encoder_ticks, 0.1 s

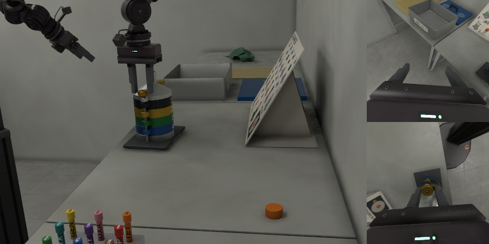R joints 59 58 -93 129 -76 -31 133, 276 -188 171, 0 0 -100, -42 91 0, 37. L joints -17 87 -46 134 21 -37 -114, 375 256 211, 70 -12 -70, -17 -99 0, 95. Torso joints 904. Base. Camera -447 -1127 438, 65 70 -30, 72 -69 -5
2719,2704,985,3514,1187,1691,3561,37,1859,3036,1528,3576,2291,1631,746,95,904,0,0,2048

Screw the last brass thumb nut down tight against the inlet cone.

2747,2699,954,3514,1196,1696,3263,37,1859,3035,1527,3575,2291,1631,745,95,905,0,0,2048
